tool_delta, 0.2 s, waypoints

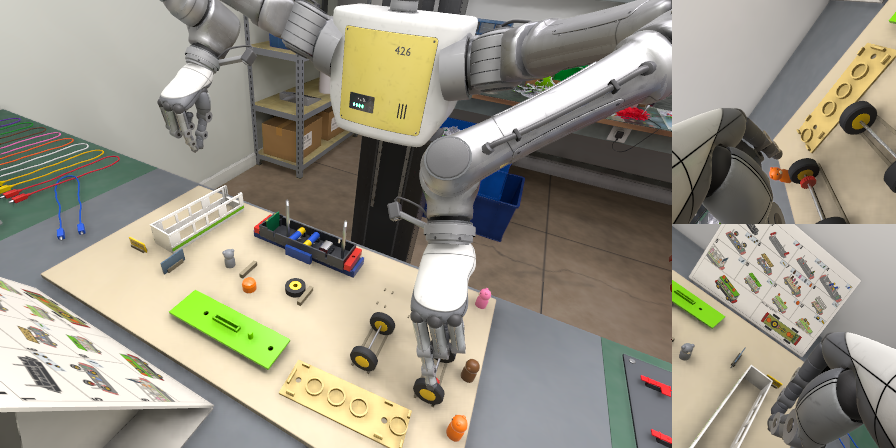R -269 314 677, -1 100 0, -50 0 -86, 0, tips 17 43 133, 19 56 135, 7 47 73, -11 45 66. L 171 422 297, 30 94 -16, 42 2 91, 66, tips 9 6 134, 17 -106 136, 6 -47 80, -11 -43 72. Base. Camera 505, 4 59 80, 100 -6 0

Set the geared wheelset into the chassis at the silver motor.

R497502507500501496500t500503499i500498499m500500500r500500500 L501498505500500500501t500500500i500498500m500500500r500500500 B500500500
